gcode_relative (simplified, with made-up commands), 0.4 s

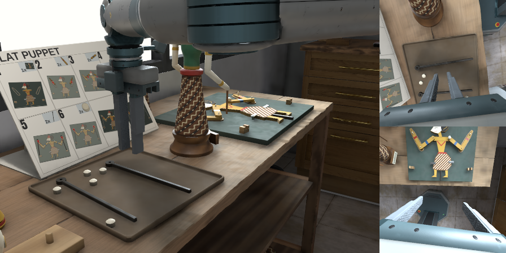R 416 -112 286, 0 0 -100, 0 -100 0, 128. L 556 522 88, 0 -1 -100, -100 -5 0, 28. Base. Camera -6 1003 365, 61 -73 -31, -77 -64 0

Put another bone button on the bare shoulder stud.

T2 G91 G1 X57.1 Y11.3 Z-25.3
